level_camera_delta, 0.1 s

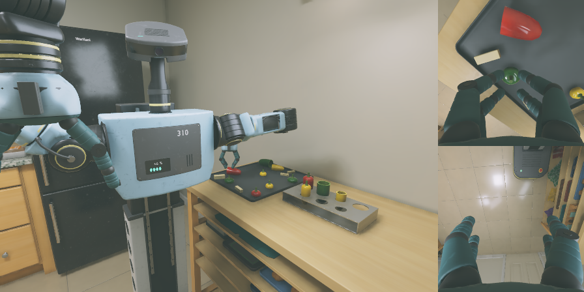R -209 111 265, 0 100 0, 84 0 54, 112, tips 19 -66 131, 19 66 131, -19 66 131, -19 -66 131. L 50 375 1140, 0 100 0, 99 0 -11, 21, tips 19 19 131, 19 -18 131, -19 -18 131, -19 18 131. Base. Camera 1330, 0 23 97, 100 1 0

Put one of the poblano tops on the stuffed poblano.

R500500500500500500500 L501505500500500500499t500500500i500500500m500500500r500499500 B500500500
